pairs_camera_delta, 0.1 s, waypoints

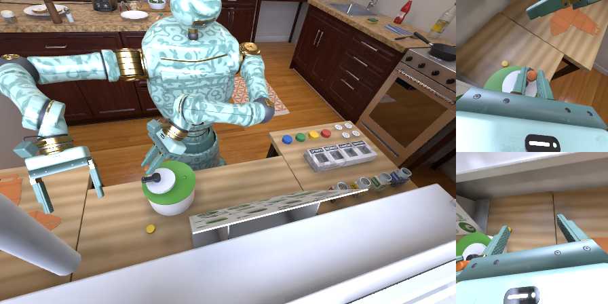R -369 116 489, 25 96 11, -90 27 -33, 97. L -231 42 588, -62 76 20, -61 -63 48, 20. Camera 1459, 8 -66 -75

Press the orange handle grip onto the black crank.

R: position x=+0 y=+0 z=+0 rotation rx=-0.1 ry=+0.1 rz=+0.6 | L: position x=-15 y=+10 z=-8 rotation rx=-0.2 ry=-0.1 rz=-0.2 grip=-20
